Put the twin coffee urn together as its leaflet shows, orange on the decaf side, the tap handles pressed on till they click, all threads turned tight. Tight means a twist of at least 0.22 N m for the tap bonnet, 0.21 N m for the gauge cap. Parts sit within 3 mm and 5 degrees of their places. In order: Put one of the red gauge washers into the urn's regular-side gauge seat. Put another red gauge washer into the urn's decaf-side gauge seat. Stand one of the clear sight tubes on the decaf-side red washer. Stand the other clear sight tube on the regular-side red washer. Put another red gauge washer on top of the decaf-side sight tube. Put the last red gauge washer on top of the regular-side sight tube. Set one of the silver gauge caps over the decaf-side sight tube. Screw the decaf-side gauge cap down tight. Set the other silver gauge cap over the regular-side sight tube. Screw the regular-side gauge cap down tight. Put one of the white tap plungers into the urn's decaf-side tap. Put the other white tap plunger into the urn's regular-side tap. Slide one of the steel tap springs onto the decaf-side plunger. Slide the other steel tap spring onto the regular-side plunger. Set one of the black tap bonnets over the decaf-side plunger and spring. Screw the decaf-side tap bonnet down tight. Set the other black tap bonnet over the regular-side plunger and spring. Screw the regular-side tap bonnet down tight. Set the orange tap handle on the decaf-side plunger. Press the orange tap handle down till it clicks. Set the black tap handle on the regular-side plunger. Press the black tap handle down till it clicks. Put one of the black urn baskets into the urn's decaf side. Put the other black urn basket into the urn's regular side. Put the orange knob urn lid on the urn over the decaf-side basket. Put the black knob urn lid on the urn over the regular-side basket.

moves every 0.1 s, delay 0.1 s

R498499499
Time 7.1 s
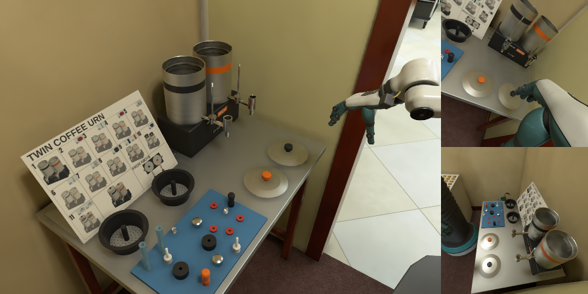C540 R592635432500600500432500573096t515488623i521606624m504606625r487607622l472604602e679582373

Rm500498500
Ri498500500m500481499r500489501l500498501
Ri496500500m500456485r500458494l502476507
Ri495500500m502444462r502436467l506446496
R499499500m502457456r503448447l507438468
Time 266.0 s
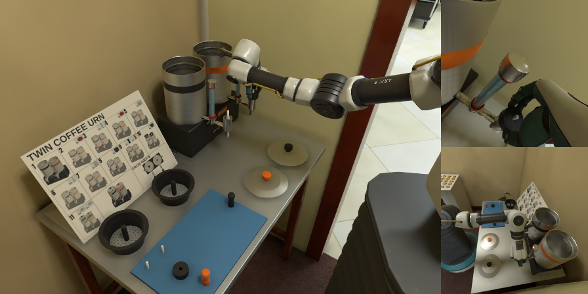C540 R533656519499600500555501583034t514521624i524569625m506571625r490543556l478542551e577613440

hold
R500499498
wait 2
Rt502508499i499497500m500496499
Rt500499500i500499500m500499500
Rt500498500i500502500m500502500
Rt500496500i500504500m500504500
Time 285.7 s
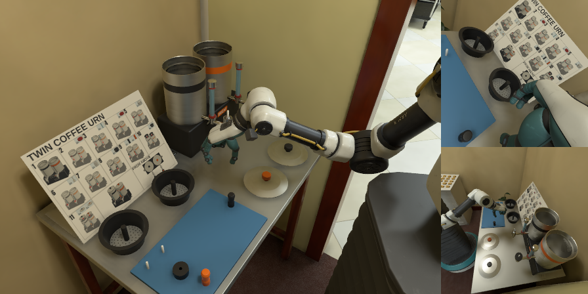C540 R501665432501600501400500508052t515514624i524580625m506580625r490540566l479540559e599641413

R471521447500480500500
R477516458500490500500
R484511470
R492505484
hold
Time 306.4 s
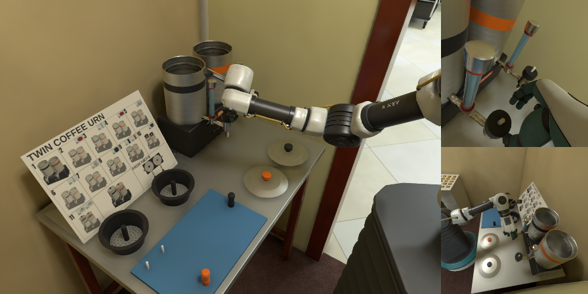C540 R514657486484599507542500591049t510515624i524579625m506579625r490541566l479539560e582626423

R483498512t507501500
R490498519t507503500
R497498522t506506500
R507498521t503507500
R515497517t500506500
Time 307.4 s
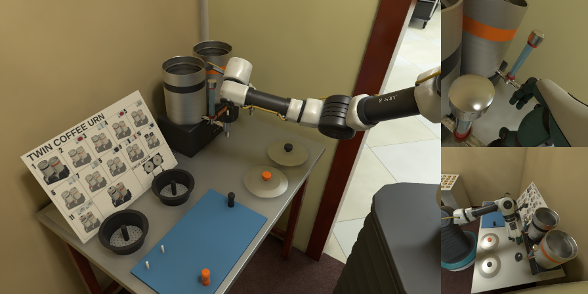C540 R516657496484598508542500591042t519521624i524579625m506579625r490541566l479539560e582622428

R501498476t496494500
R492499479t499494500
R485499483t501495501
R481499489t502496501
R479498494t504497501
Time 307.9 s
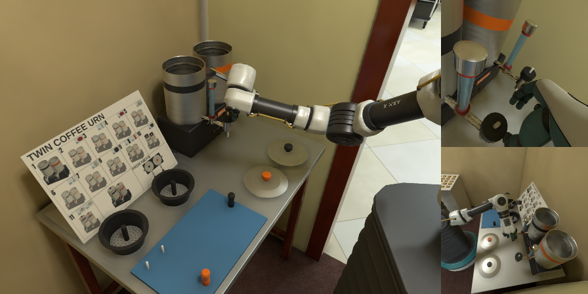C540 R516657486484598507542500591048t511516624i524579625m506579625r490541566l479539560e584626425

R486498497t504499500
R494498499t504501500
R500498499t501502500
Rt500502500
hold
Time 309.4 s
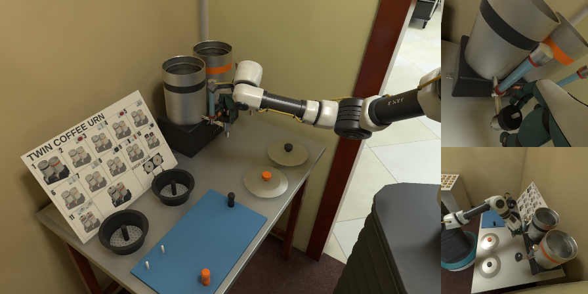C540 R509658484500600500464500593048t515515625i524579625m506579625r490541566l479539560e592624430

R501499499500500500500
hold
Rt500505500i500495500m500495500
hold
Rt500505500m500495500
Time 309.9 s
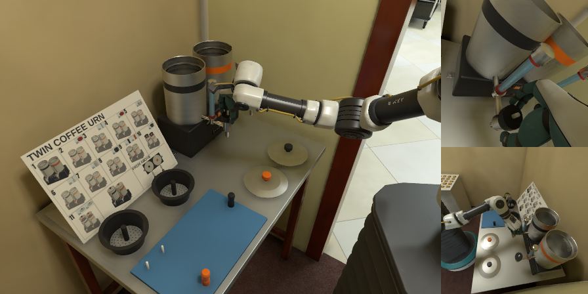C540 R509658484500600500464500593044t515517625i524576625m506576625r490541566l479539560e592624430

Rt500505500i500495500m500495500
Rt499505500i499500500m500495500
Rt499505500m500500499
Rt500506499i499497500m500497499
Rt501518495i499489498m500491497r500500498l500500498
Rt503529490i499483496m500484495r500500497
Rt503531489i498482496m500483494l501500497
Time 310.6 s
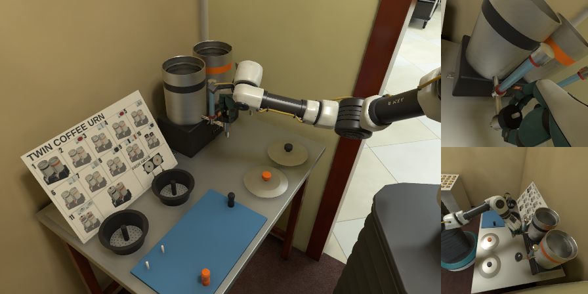C540 R509658484500600500464500593034t515524624i524574625m506572625r490541565l479539559e592624430

R500498498500502500500t503532488i498482495m499483494r500500497
R500497498500511500500t503531489r500500497l501501498
R500498499500522500500l500500498
R500498499500532500500r500500497l500500498
R500498499500537500500i498483496l500500498
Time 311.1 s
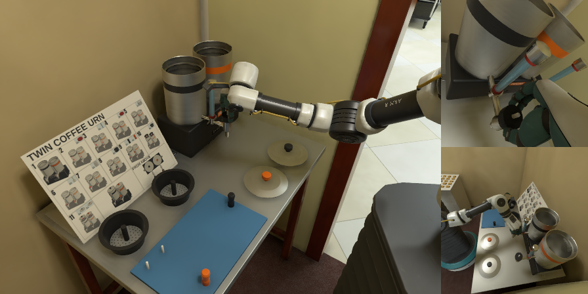C540 R509658484500600500482500598032t513524624i524572625m505571625r490541561l479540555e588625427

R501497499500539500500
R501497499501538500500t507532488r500501497l500501498
R502497499501535499500
R502497498500532499500t511532488l500501498
R502497498500524500500
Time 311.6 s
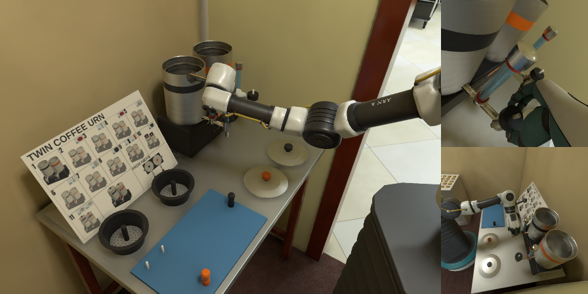C540 R508658484500600500542500591031t508525624i525570625m506571625r490541557l478541552e568621418

R502497498500517500500t514532489r500501499l500501499
R502497498500509500500
Rt516532488i496485496m500483494r500502499
hold
Rt518532488
hold
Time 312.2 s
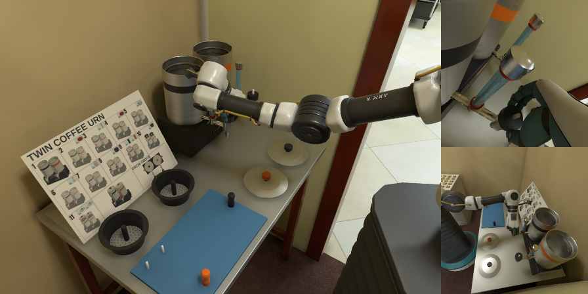C540 R508658484500600500559500581031t508525624i525570625m507571625r490543556l478542551e560615416

Rt510517496i498492498m499491497
Rt499500500i500499500m499500500
Rt499498500i500502500m500502500
Rt499496500i500504500m500504500
Rt503489500i499509500m500509500r500499502l500499501
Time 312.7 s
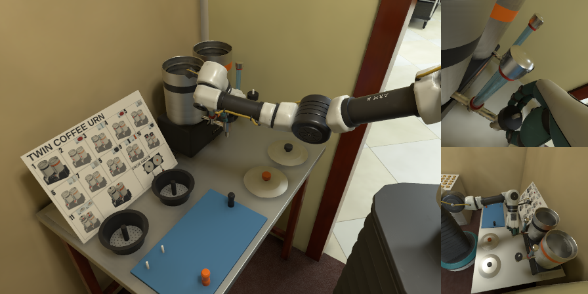C540 R509658484500600500559500581034t507523624i526572625m506573625r490543556l478542551e560615416

Rt506490500i499509500r500496504l500500503
Rt506494500i499503500m500503500r500499505l500499503
Rt504500500i499499500m500499500r500499503l501498506
Rr500501505
Rt501502500
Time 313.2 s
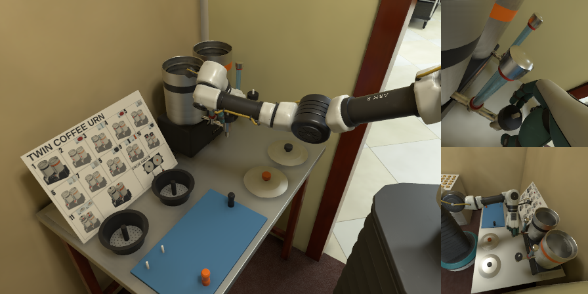C540 R508658483500600500559500580051t514514624i524579625m506580625r490541560l478540555e560615416

Rm500499500l500500502
Rr500500502l500500502
hold
hold
R502493499r500499501
R502483499
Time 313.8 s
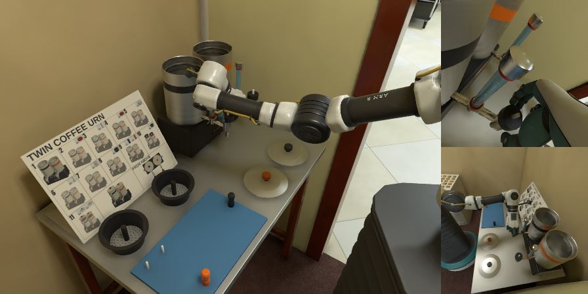C540 R508658483500600500559500580048t514515624i524578625m506578625r490541565l478539560e560615416

R501470498
R500459494500498500500
R498463486500492500500
R495479475500484500500
R493501466500476500500
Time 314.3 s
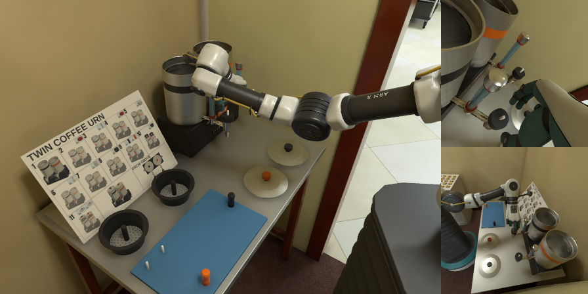C540 R508644481500600500554500584048t514515624i524578625m506578625r490540566l478539560e561614418

R492516462500470500500
R493522461500467500500
R493521462500465500500
R495517464500465500500
R495515464500465500500
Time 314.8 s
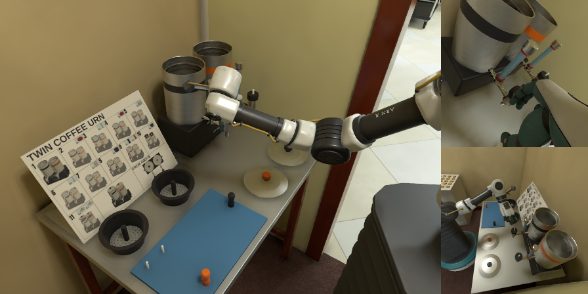C540 R504652463500600500505500600048t514515624i524578625m506578625r490540566l478539560e573629412

R496512465500465500500
R496511466500465500500
R497510467499465500500
R497509467499465500500
R497508468499465501500
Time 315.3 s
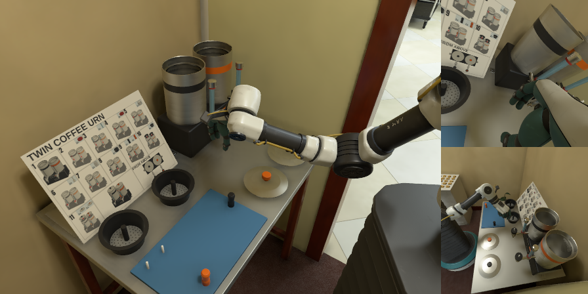C540 R502658447501600501448500585048t514515624i524578625m506578625r490540566l478539560e587638408

R497507469499465501500
R497507469500465500500
R497507469500465500500
R497507469499465500500
R497506469499465500500
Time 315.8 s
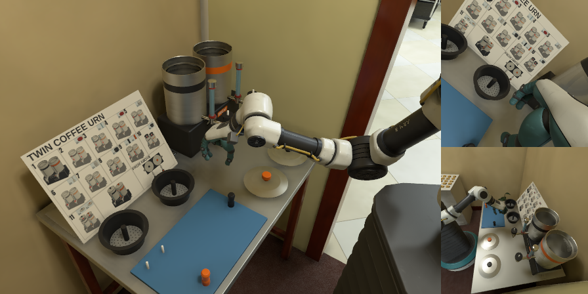C540 R500663431500600501409500541048t514515624i524578625m506578625r490540566l478539560e596640408

R497506469499465500500
R497506469500465500500
R497506469500465500500
R496505468499465500500
R497506468499465500500
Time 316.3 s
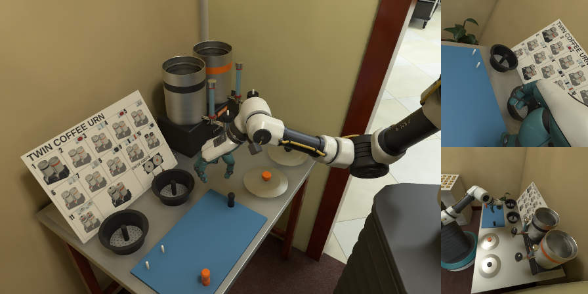C540 R499666417500600501401500483048t514515624i524578625m506578625r490540566l478539560e598640410

R497505468499465500500
R497505467500465500500
R496506465500464500500
R497507464500465500500
R497506463499465500500
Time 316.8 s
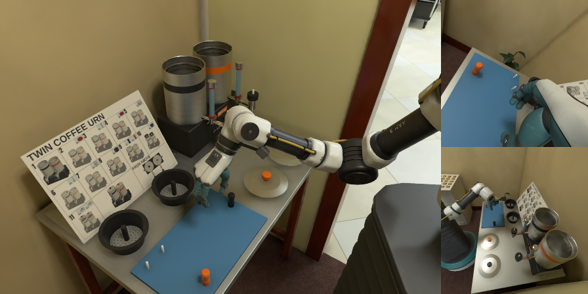C540 R497670401500600501428500430048t514515624i524578625m506578625r490540566l478539560e589640405

R497507461500465499500
R496508460500465500500
R496509457500465500500
R496510453500465500500
R496512448500469500500
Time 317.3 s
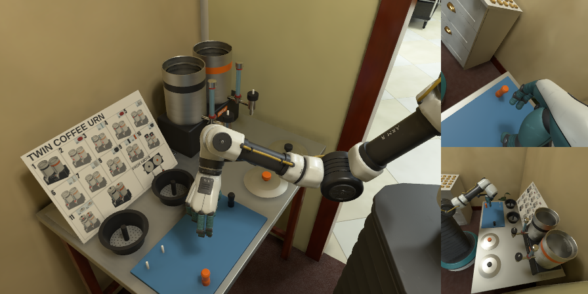C540 R495675381500600500479500402048t514515624i524578625m506578625r490540566l478539560e574638390

R496516445500476500500
R496518451500485500500
R498517464
R499512480
R500505492
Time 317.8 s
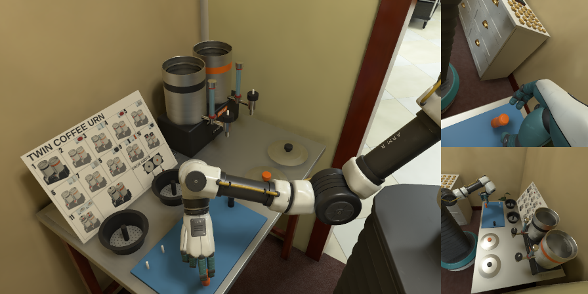C540 R493683360500600500509500400048t514515624i524578625m506578625r490540566l478539560e564634371

hold
hold
hold
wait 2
R501499499
R500499500
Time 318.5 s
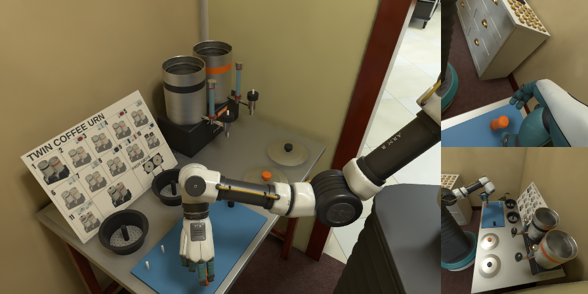C540 R493684359500600500509500400048t514515624i524578625m506578625r490540566l478539560e564634369

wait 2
R501499499
hold
R501500499t501505500i500495500m500495500
R501506499
R501514499i500495500m500495500
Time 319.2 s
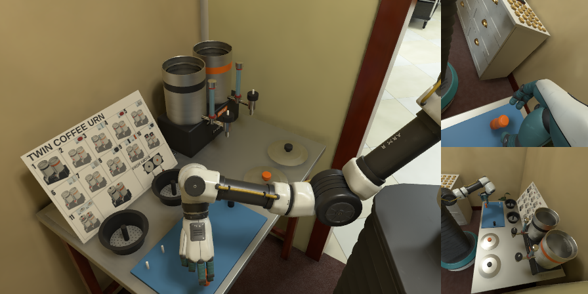C540 R493684359500600500509500400046t515516624i524578625m506577625r490540566l478539560e564634369

R501518500i500499500m500499500
R501517500t501510498i499495499m500495498r500500498l501500498
R501511499t500502500i500498500m500498500r499500500l501500500
R501504499t500510499i499494499m500494499r500500498l500500498
Rt499496501i500502500m500502501r500500501l500500501
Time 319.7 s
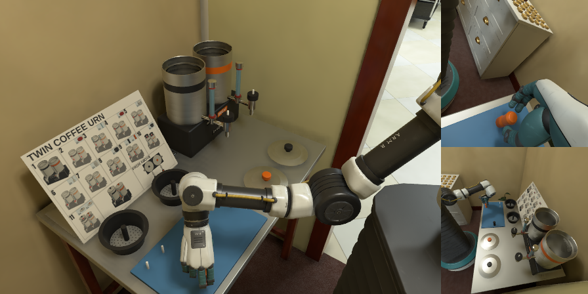C540 R493692359500600500509500400030t516525623i523571625m506570624r490540565l479539559e564633370

hold
hold
Rt500503501i501497501m500496501
Rt500504500i500497500m500495500
Rt500505500i500496500m500495500
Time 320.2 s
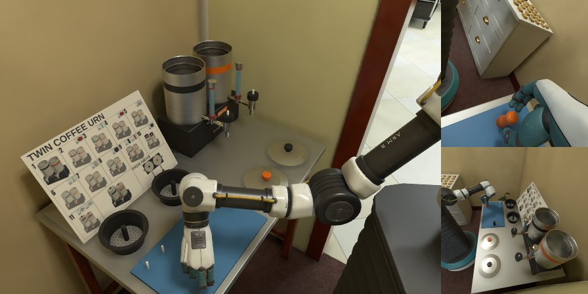C540 R493692359500600500509500400034t515522624i523572625m506571625r490540566l479539560e564634370

Rt500505500i500495500m500494500
Rm500495500
Rt500504500i500496500m500495500
Rt500504500i500495500m500494500
Rt500499500i500495500m500499500
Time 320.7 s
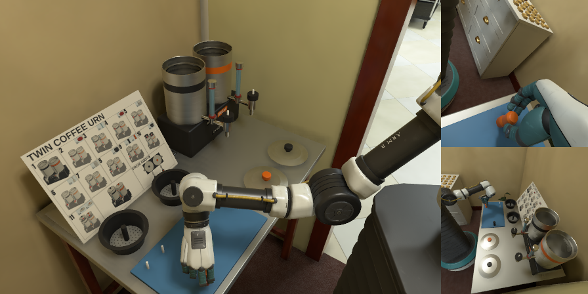C540 R493692359500600500509500400020t515529625i524565625m506563626r490540566l479539560e564634370

Ri500495500m500500499
Rt500503499i500499499m500497498
Rt501510498i499499499m500494498r500500499l500500499
Rr500500497l501500497
Rt501510498i499497500
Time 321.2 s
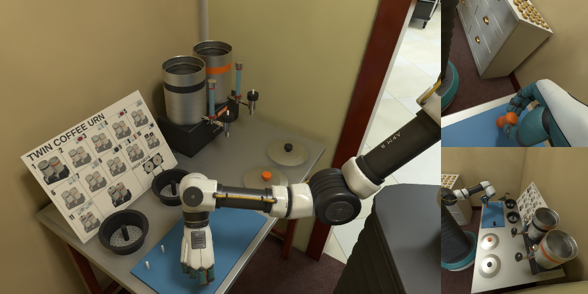C540 R493692359500600500509500400018t515529625i524562625m507561625r490540566l479539560e564634370

Ri500496499m499494498r500500497
Rr500500497l500500497
hold
Rr500500497
R501497499i499497499r500500497l501501498
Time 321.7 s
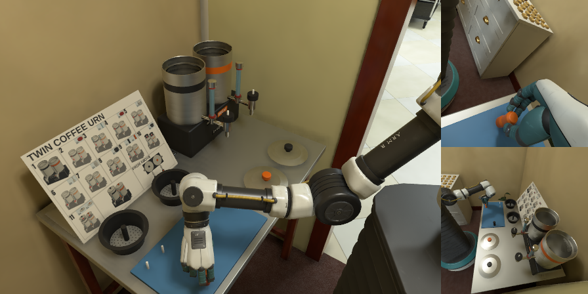C540 R493692359500600500509500400016t516530625i524562625m506561626r490540561l479539555e564634370

R502491502
R503484508
R506478524501506500500t499509497r499501499l500501499
R509476541500512500500
R513476554500521500500t499510497r499501499l499501499
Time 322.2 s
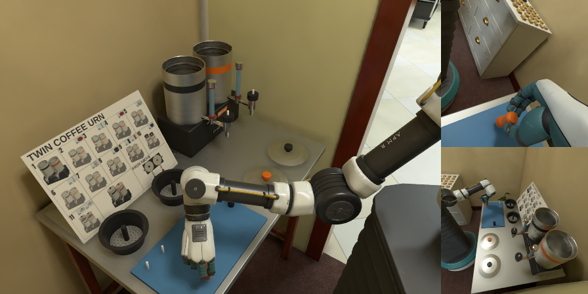C540 R494687363500600500507500400016t516530625i524562625m506561626r490540558l479540553e565635372

R514477560500527500500t500511497i499496499r500501499l500501499
R514479559500532500500t500512497m500493497l500501499
R513481556500533500500i499495499r500501499
R513483552500534500500r500501499l500500499
R512484549500533500500
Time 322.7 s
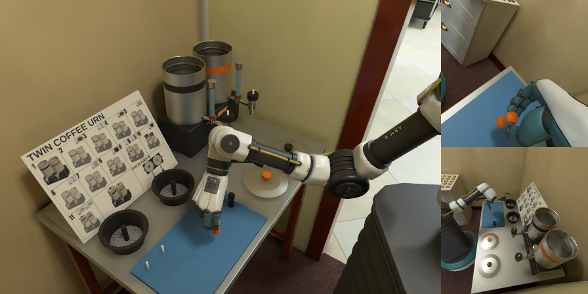C540 R500677391500600501462500407016t515530624i523562625m506561626r490542557l478542552e582640396

R511485547500533500500
R510485546500533500500t500510497i500496498r500501499
R510486544500533500500t500509498i500497499m500494498
R511486543500534500500r500501500
R511487541500534500500
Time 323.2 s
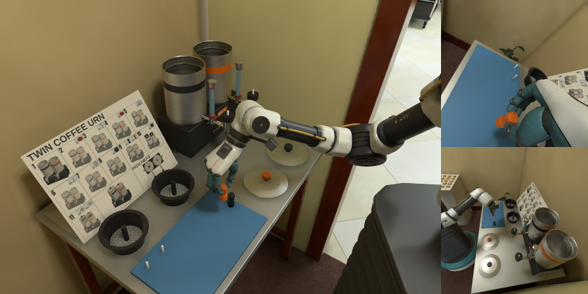C540 R505671414500600500419500442016t515530624i524561625m506561626r490543556l478542551e600635418

R510487541500533501500
R509486541500533501500
R510486541500534500500t500510498m500493497
R510486540500534500500t500511497i499496499
R510486540501534500500t500512497i499495499m500492497
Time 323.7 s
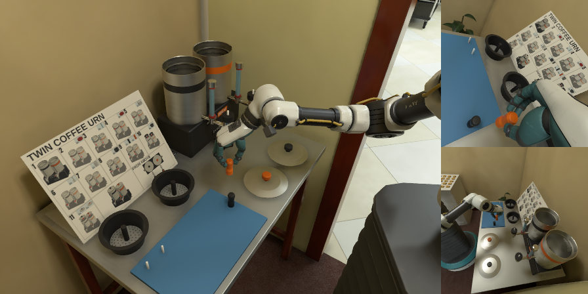C540 R510664435500600500400500494016t515530624i524562625m506561626r490543556l478542551e613624433

R510486540501533500500
R510485541500534499500
R511484542500534500500
R511484542500534500500
R512484543501533500500
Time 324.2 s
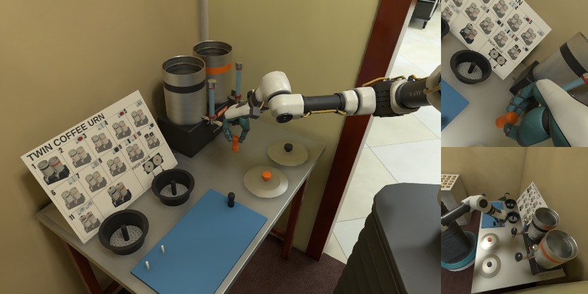C540 R514658456500600500413500549016t515530625i524561626m507561626r490543556l478542551e617614442

R512482544500533500500
R513480546500533500500
R514479548500534499500
R515478551501534499500
R517476554501533499500
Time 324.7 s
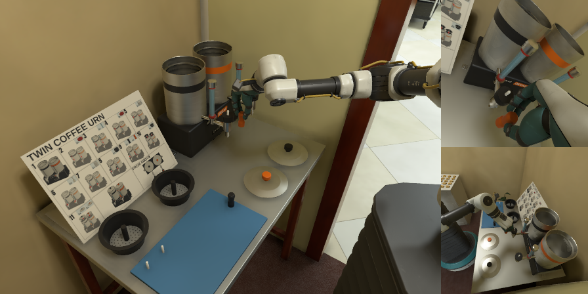C540 R521650478499600499452500588016t515530625i524561626m507561626r490543556l478542551e614606447

R519475557501531500500
R520475560500528500500
R519478558500519500500
R517484552500509499500
R514493539501503499500
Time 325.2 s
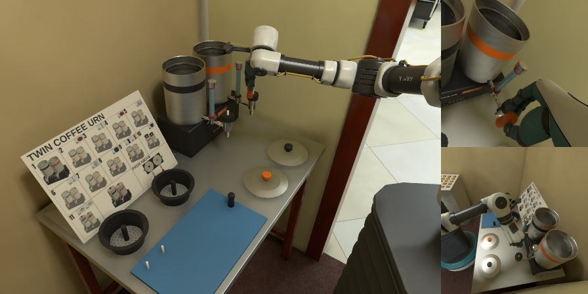C540 R529639507499600499499501600016t515530625i524561626m507561626r490543556l478542551e603603447

R510501524
R505503511
hold
hold
hold
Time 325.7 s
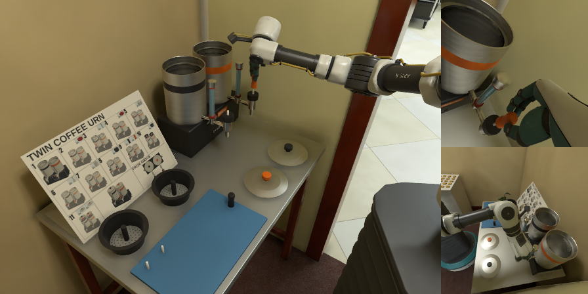C540 R533638519500600500502500600016t515530625i524561626m507561626r490543556l478542551e600602448

Rt501512497m499491496
hold
R500500499
R500501499
R500504499
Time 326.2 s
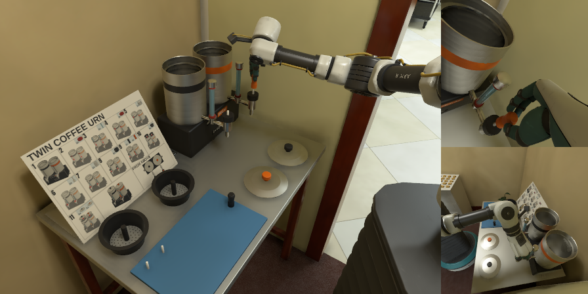C540 R533639519500600500501500600016t515530625i524561626m506560626r490543556l478542551e600602447

R500506498t500508498i500498499m500494497
R501507498
R501506498t500509498
R501506498
R501506498
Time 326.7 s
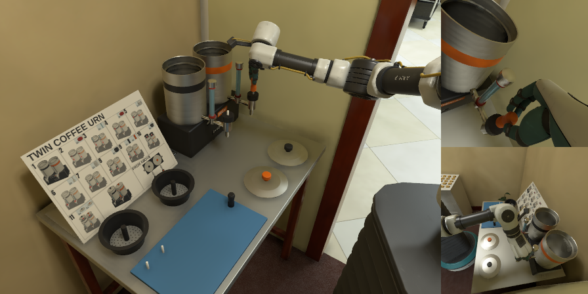C540 R533642519500600500501500600016t515530625i524562625m506561625r490543556l478542551e599604446

hold
hold
Rt500510497i499497499m500493497
hold
hold
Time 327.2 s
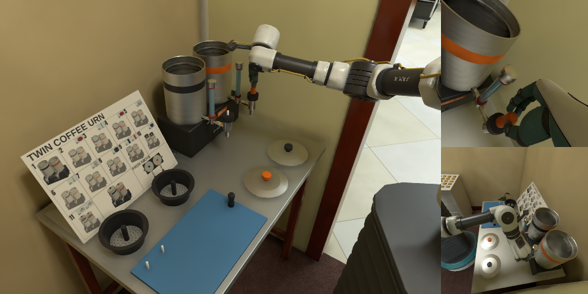C540 R533644519500600500501500600016t515530625i524561625m506560625r490543556l478542551e599605446

hold
Rt500508498i500498499m500495498
Rt500503500i500499500m500498500
Rt500499500i500501500m500501500
Rt500497500i500503500m500503500
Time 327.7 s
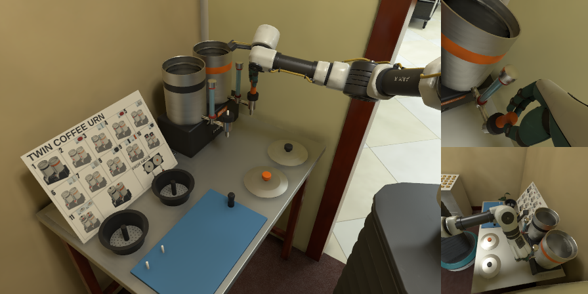C540 R533644519500600500501500600018t515529625i524562625m507561626r490543556l478542551e599605446

Rt500495500i500505500m500505500
Rt500494499i500507500m500509499r500498503l501499504
Rt500497499i500505500m500506499r500499503l500499503
Rt500499500m500503500r500498506l501498506
Rt500501500r500499503l500499503
